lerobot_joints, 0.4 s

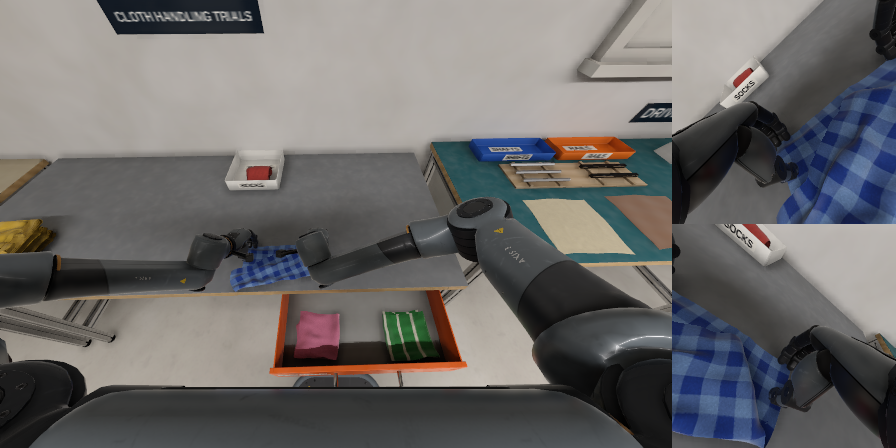R joints 67 22 -104 90 25 -68 114, 522 68 826, 0 -1 -100, 100 -4 0, 38, tips 17 19 123, 26 74 124, 6 74 124, -15 75 121. L joints 53 77 -104 107 -2 -32 108, 518 289 830, 3 1 -100, -100 3 -3, 36, tips 17 -21 123, 26 -73 124, 6 -73 124, -15 -73 121. Torso joints 737. Base. Head 0 52. Camera 125 0 1485, 62 0 -79, 0 -100 0
{"right_j1.pos": 67.3, "right_j2.pos": 21.9, "right_j3.pos": -104.4, "right_j4.pos": 90.5, "right_j5.pos": 25.0, "right_j6.pos": -67.6, "right_j7.pos": 113.5, "right_grip.pos": 40, "right_thumb_x.pos": 17.0, "right_thumb_y.pos": 19.4, "right_thumb_z.pos": 123.4, "right_index_x.pos": 26.0, "right_index_y.pos": 73.6, "right_index_z.pos": 124.4, "right_middle_x.pos": 5.6, "right_middle_y.pos": 74.5, "right_middle_z.pos": 124.3, "right_ring_x.pos": -15.1, "right_ring_y.pos": 74.6, "right_ring_z.pos": 121.2, "left_j1.pos": 52.6, "left_j2.pos": 77.5, "left_j3.pos": -103.8, "left_j4.pos": 107.1, "left_j5.pos": -2.1, "left_j6.pos": -32.0, "left_j7.pos": 107.8, "left_grip.pos": 37, "left_thumb_x.pos": 16.8, "left_thumb_y.pos": -21.0, "left_thumb_z.pos": 123.3, "left_index_x.pos": 25.9, "left_index_y.pos": -72.8, "left_index_z.pos": 124.5, "left_middle_x.pos": 5.6, "left_middle_y.pos": -73.4, "left_middle_z.pos": 124.1, "left_ring_x.pos": -15.0, "left_ring_y.pos": -73.4, "left_ring_z.pos": 121.0, "t1.pos": 737.2, "forward.pos": 0.0, "left.pos": 0.0, "turn_left.pos": 0.0, "pan.pos": -0.1, "tilt.pos": 52.0}

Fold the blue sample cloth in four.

{"right_j1.pos": 66.7, "right_j2.pos": 21.1, "right_j3.pos": -104.6, "right_j4.pos": 89.3, "right_j5.pos": 24.7, "right_j6.pos": -67.2, "right_j7.pos": 113.6, "right_grip.pos": 40, "right_thumb_x.pos": 17.0, "right_thumb_y.pos": 18.9, "right_thumb_z.pos": 123.4, "right_index_x.pos": 25.9, "right_index_y.pos": 73.7, "right_index_z.pos": 124.4, "right_middle_x.pos": 5.6, "right_middle_y.pos": 74.7, "right_middle_z.pos": 124.3, "right_ring_x.pos": -15.4, "right_ring_y.pos": 74.5, "right_ring_z.pos": 121.3, "left_j1.pos": 51.6, "left_j2.pos": 76.4, "left_j3.pos": -103.2, "left_j4.pos": 105.3, "left_j5.pos": -3.0, "left_j6.pos": -31.3, "left_j7.pos": 108.4, "left_grip.pos": 37, "left_thumb_x.pos": 16.9, "left_thumb_y.pos": -20.6, "left_thumb_z.pos": 123.3, "left_index_x.pos": 25.8, "left_index_y.pos": -72.8, "left_index_z.pos": 124.5, "left_middle_x.pos": 5.6, "left_middle_y.pos": -73.5, "left_middle_z.pos": 124.1, "left_ring_x.pos": -15.3, "left_ring_y.pos": -73.7, "left_ring_z.pos": 120.9, "t1.pos": 737.3, "forward.pos": 0.0, "left.pos": 0.0, "turn_left.pos": 0.0, "pan.pos": 0.0, "tilt.pos": 52.0}
